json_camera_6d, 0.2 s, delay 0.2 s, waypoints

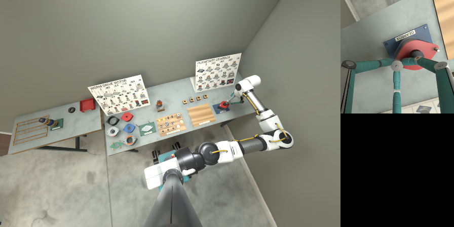R 529 -99 1010, 0 36 93, -80 -55 21, 20, tips 0 -17 198, 14 8 198, -14 7 198. Base. Camera 1009, -1 -36 -93
{"arm": {"position": [0.529, -0.099, 1.010], "rotation": [-0.594, 0.753, -0.284, -0.804, -0.554, 0.214], "gripper": 0.020, "thumb": [0.000, -0.017, 0.198], "index": [0.014, 0.008, 0.198], "middle": [-0.014, 0.007, 0.198]}, "base": [0.000, 0.000, 0.000]}

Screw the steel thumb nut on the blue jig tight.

{"arm": {"position": [0.529, -0.099, 1.010], "rotation": [-0.992, -0.117, 0.053, 0.128, -0.927, 0.353], "gripper": 0.005, "thumb": [0.000, -0.007, 0.194], "index": [-0.005, -0.001, 0.191], "middle": [0.004, -0.003, 0.191]}, "base": [0.000, 0.000, 0.000]}
